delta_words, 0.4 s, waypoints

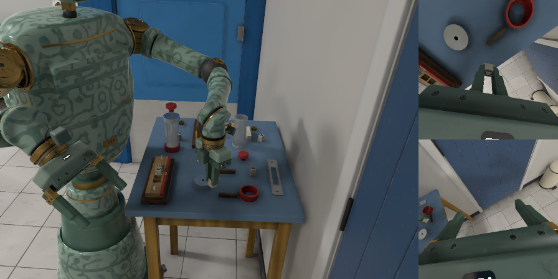R -194 450 514, 72 63 -28, -36 0 -93, 110. L 28 622 824, 1 100 -1, 60 -1 -80, 16. Base. Camera 717, 2 51 86, 100 -3 0

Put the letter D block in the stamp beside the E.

R right 0 L left 63 up 15 away 22 tipaway 1 cw 45 close 16 B500500500
